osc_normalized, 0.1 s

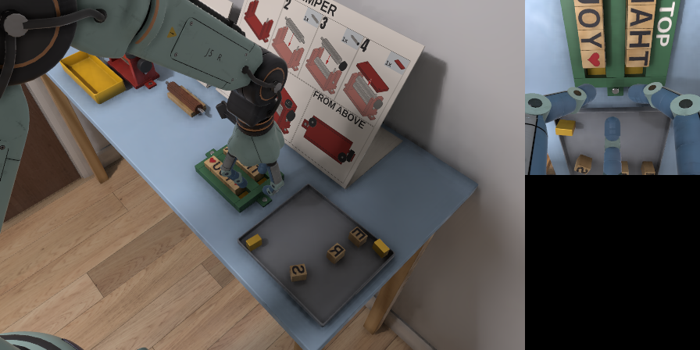R 462 42 65, 1 2 -100, 85 -52 -1, 38, tips 0 -27 146, 23 13 146, -23 13 147. Base. Camera 158 -330 687, 40 47 -79, 74 -67 -3

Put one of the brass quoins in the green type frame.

[-0.088, -0.093, 0.000, -0.004, 0.011, -0.030, 0.47, 0.000, 0.000, 0.000, 0.000, 0.000, 0.000, 0.000, 0.000, 0.000, 0.000, 0.000, 0.000]
